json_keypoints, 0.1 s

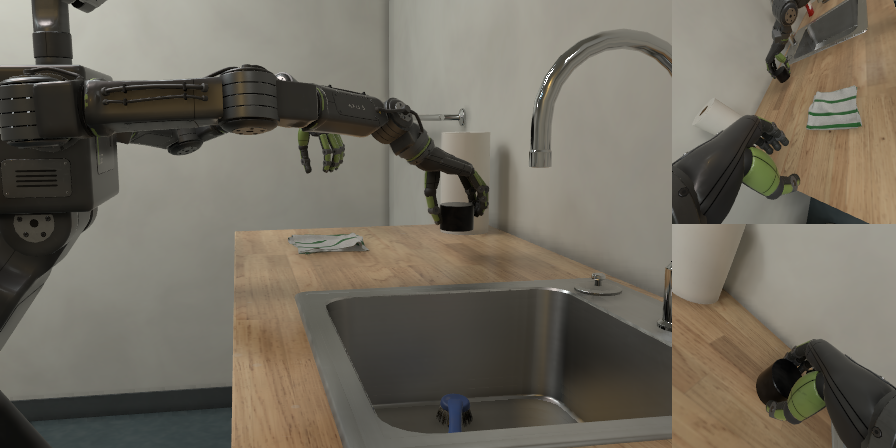R 743 -65 996, 18 3 -98, 97 15 18, 59, tips 16 12 125, 21 89 127, 4 84 126, -12 84 122, -28 85 109. L 526 302 1063, 5 -7 -100, -64 77 -8, 46, tips 15 -16 124, 21 -77 126, 4 -77 125, -12 -78 121, -28 -80 109. Camera 341 -1313 1174, 14 98 -15, 99 -14 -1
{"right": {"points": [721.8, -69.2, 1114.1, 704.5, -71.4, 989.0, 781.1, -59.4, 1003.0], "thumb": [16.2, 12.5, 124.5], "index": [20.5, 88.8, 127.3], "middle": [3.9, 83.8, 125.8], "ring": [-12.2, 83.7, 121.7], "little": [-27.6, 85.4, 109.4]}, "left": {"points": [520.6, 310.6, 1183.0, 505.3, 327.6, 1060.6, 547.3, 276.9, 1066.1], "thumb": [15.0, -16.3, 124.2], "index": [21.1, -77.2, 125.6], "middle": [3.5, -77.4, 125.0], "ring": [-12.4, -77.7, 121.5], "little": [-28.0, -79.5, 109.0]}}

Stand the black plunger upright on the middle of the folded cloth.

{"right": {"points": [708.4, -58.6, 1115.2, 698.3, -59.7, 991.4, 760.7, -49.9, 1002.8], "thumb": [15.2, 30.4, 121.7], "index": [20.5, 87.8, 127.4], "middle": [4.6, 67.0, 122.7], "ring": [-12.2, 83.5, 121.7], "little": [-27.5, 86.2, 109.1]}, "left": {"points": [520.0, 310.3, 1183.4, 504.8, 327.3, 1061.1, 546.8, 276.7, 1066.6], "thumb": [14.8, -16.4, 124.2], "ring": [-12.7, -77.3, 121.7], "little": [-28.3, -79.3, 109.2]}}
